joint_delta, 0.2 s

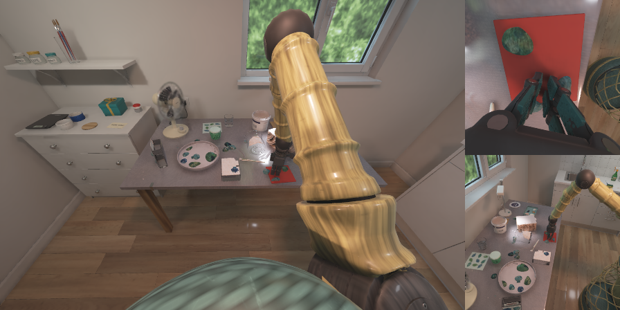R joints 125 12 -28 109 45 -23 60, 605 -533 778, 0 1 -100, -79 62 0, 13. Torso joints 633. Base. Head -24 42. Camera 127 -35 1489, 68 -30 -67, -41 -91 0

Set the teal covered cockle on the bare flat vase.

R506495495503500493505513
